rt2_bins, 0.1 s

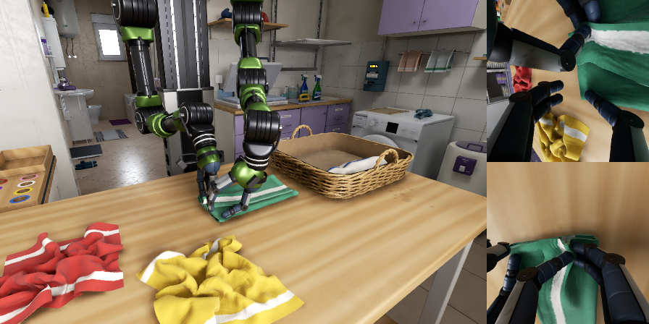R 514 -157 907, 2 0 -100, -100 1 -2, 0, tips 0 -1 141, 12 15 148, -12 14 147. L 598 -174 923, -23 -68 -70, 14 69 -71, 32, tips 0 34 145, 12 -15 147, -12 -14 147. Base. Camera 1112 -398 1263, -80 47 -36, 51 86 0

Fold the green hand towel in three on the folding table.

0 128 128 129 128 128 128 255 128 128 128 128 128 128 128 128 128 128 128 128 128 128 128 185 128 128 128 128 128 128 128 128 128 128 128 128
